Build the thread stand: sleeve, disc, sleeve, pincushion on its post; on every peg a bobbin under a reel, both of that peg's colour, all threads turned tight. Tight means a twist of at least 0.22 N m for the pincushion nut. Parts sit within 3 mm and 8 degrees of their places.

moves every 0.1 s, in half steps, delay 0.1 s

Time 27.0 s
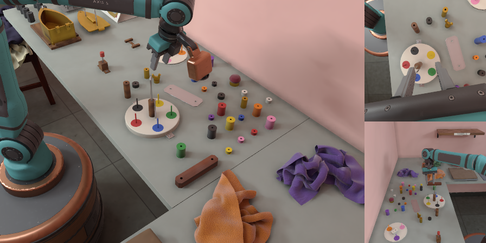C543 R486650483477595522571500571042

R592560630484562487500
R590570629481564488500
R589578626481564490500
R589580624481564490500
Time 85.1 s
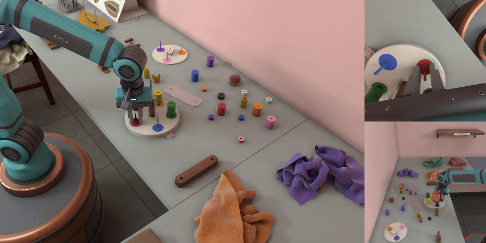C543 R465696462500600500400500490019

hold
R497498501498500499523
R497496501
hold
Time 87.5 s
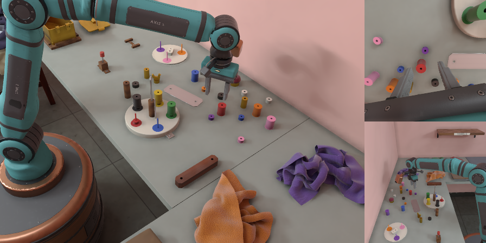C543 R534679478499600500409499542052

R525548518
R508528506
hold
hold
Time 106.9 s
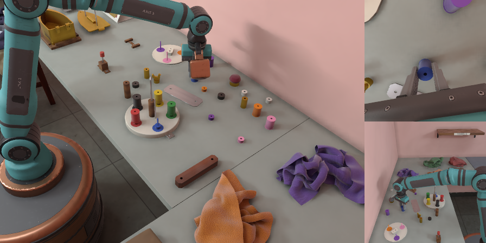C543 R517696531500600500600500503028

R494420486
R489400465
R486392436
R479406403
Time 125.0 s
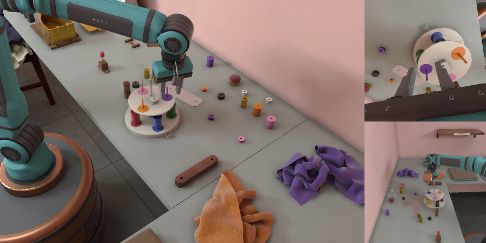C543 R496668465494599516405499469042

R620570525481582497500
R615572538482582500500
R607576545484578501500
R590574543487562500500
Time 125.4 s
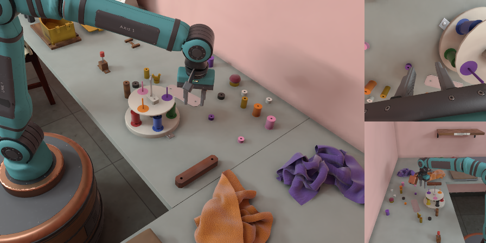C543 R515679468500600507401499514042

R570572535491544500500
R544558523494524499500
R525542513496512498500
R508524506
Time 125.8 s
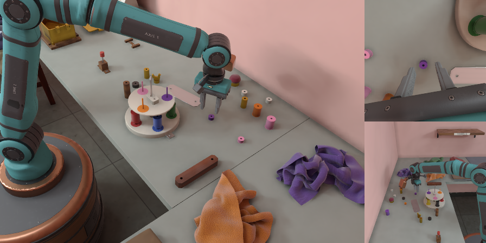C543 R528691473500600500410499543042

hold
hold
hold
hold
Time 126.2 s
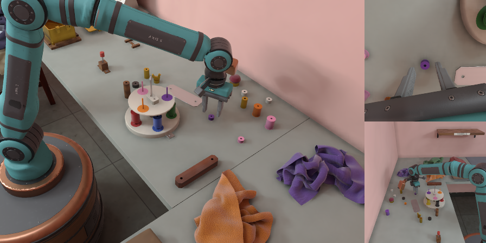C543 R529695474500600500410500544042

R499504502
R499512502
R499522502
R498528499
R498524499
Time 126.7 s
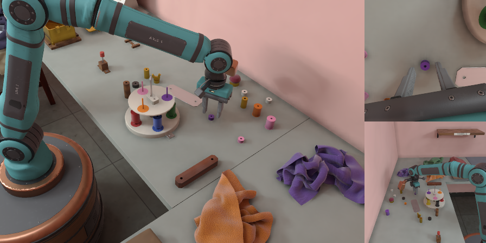C543 R530696474500600500410500544042

R498518499
R497510501
R497504501500500500460
R497500501500500500460
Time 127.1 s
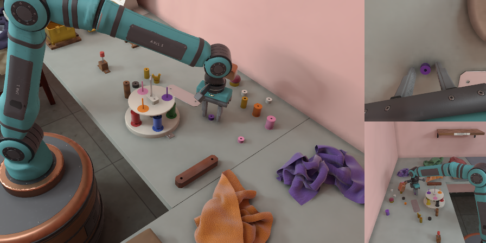C543 R530700474500600500410500544042

R497500501500500500466
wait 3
R497496501
R496486500
R491468500
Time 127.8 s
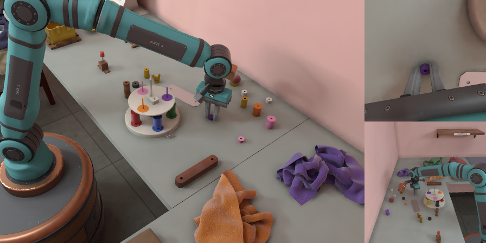C543 R530701474500600500410500544019

R472440501500504500500
R449414502500510500500
R424392503500516500500
R403380503500522500500
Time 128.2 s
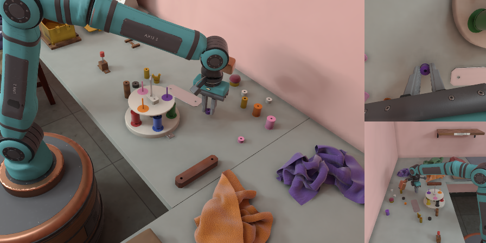C543 R525691474500600500412500547019

R392376504500526500500
R384378505500528500500
R384388505500526500500
R389404505500524500500
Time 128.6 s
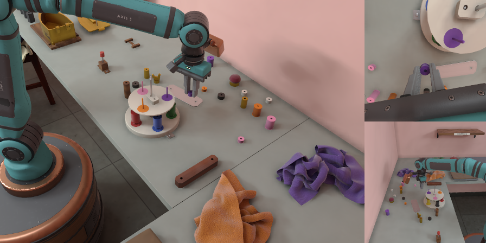C543 R508672475500600500419501559019

R403436503500518500500
R419468503502512501500
R444498502
R468514501500504500500
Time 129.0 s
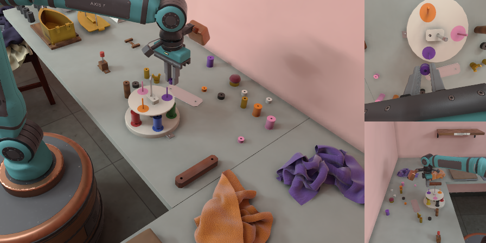C543 R493663475501600500425500566019

R484516501
hold
R495500502500500500500
hold
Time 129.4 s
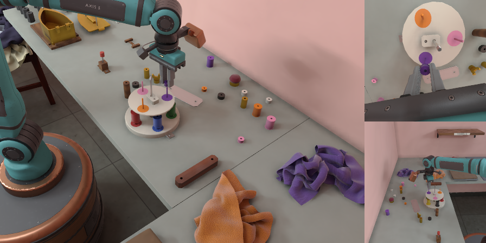C543 R491665475500600500426500567019

R497498501
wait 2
R497502501
R497506501
R497508501
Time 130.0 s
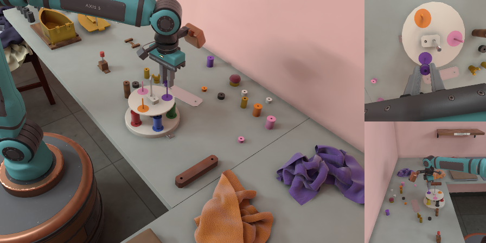C543 R491665476500600500426500567019

R497510501
R496512500
R496520500
R497534501
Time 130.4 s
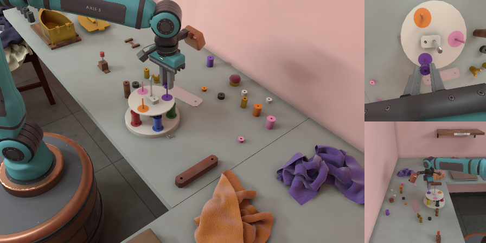C543 R491668476500600500426500567019

R497544501
R497548501
R497542501
R497530501
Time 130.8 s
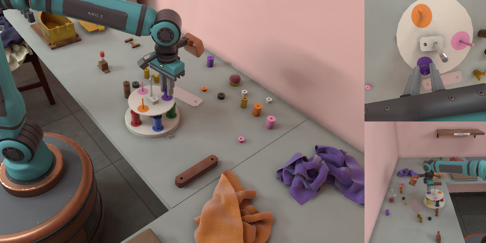C543 R491675476500600500426500567019

R497520501
hold
hold
hold
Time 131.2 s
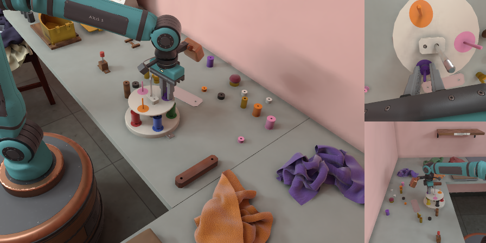C543 R491678476500600500426500567019

hold
R498496499500500500523
hold
hold
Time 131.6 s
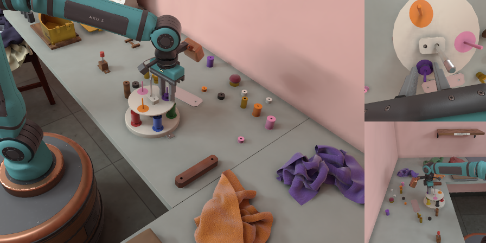C543 R491678476500600500426500567041

R497494501
R497484501
R500474504500500500510
R508468523500498500500
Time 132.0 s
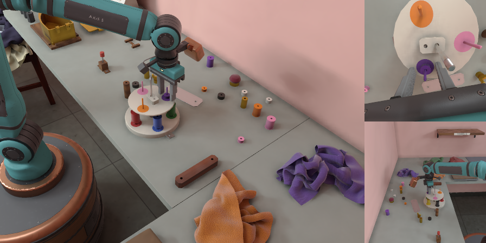C543 R491677476500600500426500567051

R522470548500492500500
R540478582500478500500
R555488610500460500500
R567500630500440500500
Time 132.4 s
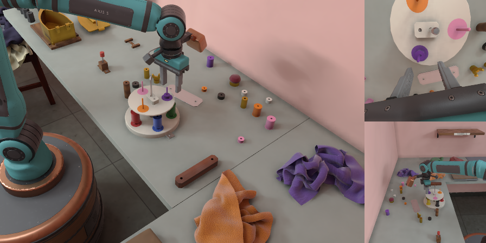C543 R495673484500600500422500562052

R571506639500428500500
R573512645500420500500
R573514645500416500500
R572516647503414499500
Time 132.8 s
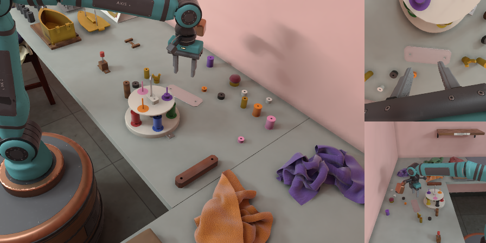C543 R507674506500600499404500527052

R573518645503412499500
R573520645503414499500
R573522645500414500500
R572526642500420500500
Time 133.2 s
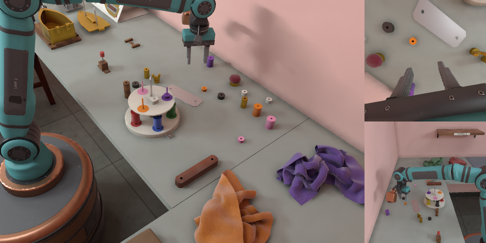C543 R519678529500600500402500480052

R569530638500426500500
R561534620502444501500
R547534599503462499500
R533532567501480498500
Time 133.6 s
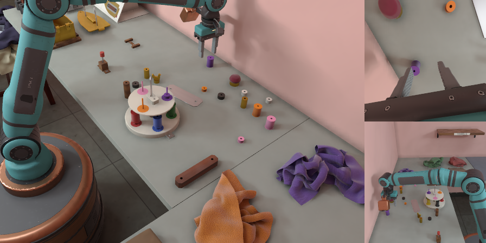C543 R530683550500600499417499444052

R519526542501490498500
R508518520
hold
hold
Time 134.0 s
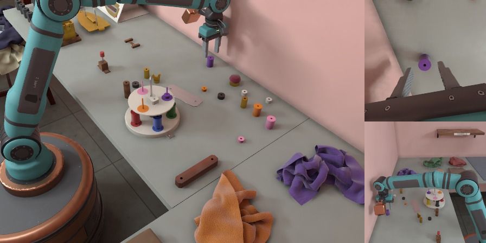C543 R533687557500600500421500439052

hold
hold
R498508499
R498518499
R498532499
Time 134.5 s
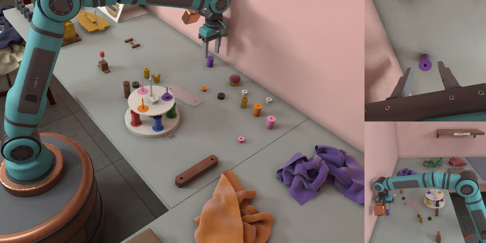C543 R533688557500600500421500439052

R497540501
R497538501
R499528502
hold
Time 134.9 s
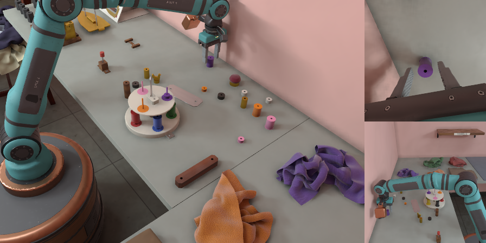C543 R534695557500600500421500439052

R498506499500500500460
R498500499500500500460
R498500499500500500460
R497500501500500500490
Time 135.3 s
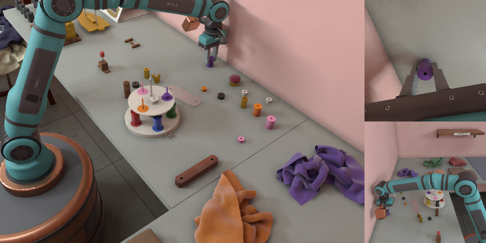C543 R534696557500600500421500439029

R497500501500500500490
R497500501500500500490
R497496501
R497484501
R495466497
R488434485
R479406466500498500500
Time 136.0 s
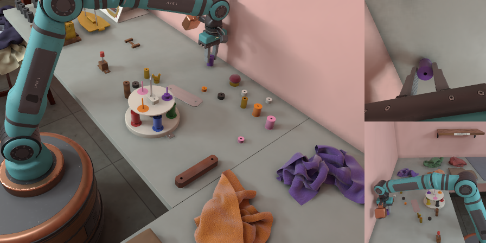C543 R533694557500600500421500439029

R466390437500494500500
R451388409500492500500
R438402386500490500500
R429416372498490499500
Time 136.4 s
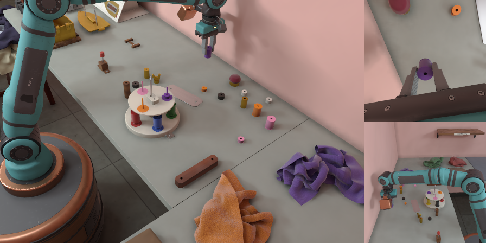C543 R528677547500600500423500436029

R424434361498490499500
R422446357497488501500
R419454353499488502500
R419458353499488502500
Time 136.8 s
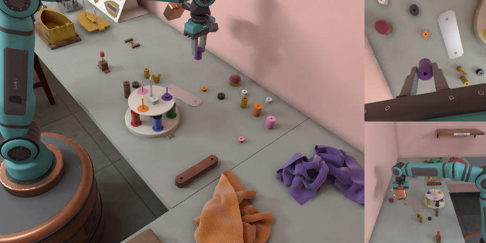C543 R517667524500600500427501431029

R418460351499488502500
R418462351498488499500
R418468351498490499500
R420474356497490501500
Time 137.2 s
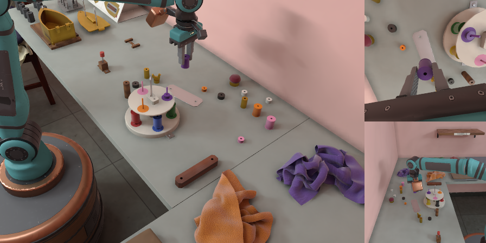C543 R504661501500600501432501427029

R429484370
R439494389497496501500
R454506419
R470512450
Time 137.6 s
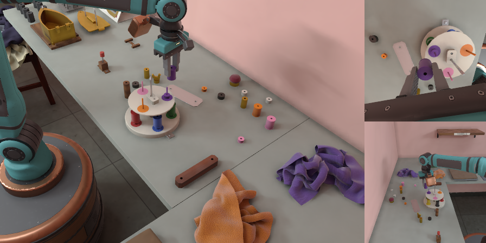C543 R493659480500600501435500424029

R484512475
R492506489
hold
hold
